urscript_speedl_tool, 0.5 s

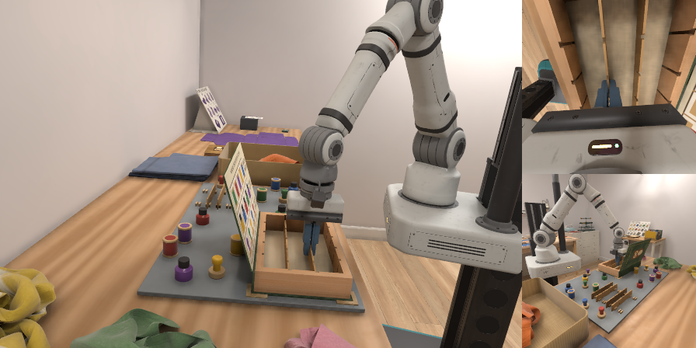R 128 365 688, 0 100 0, -100 0 3, 2. Camera 402, 2 29 96, 100 -7 0

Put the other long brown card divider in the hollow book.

speedl(in_tool([-0.001, 0.000, 0.010, 0.00, 0.00, 0.00]), a=5)
rq_move(216)
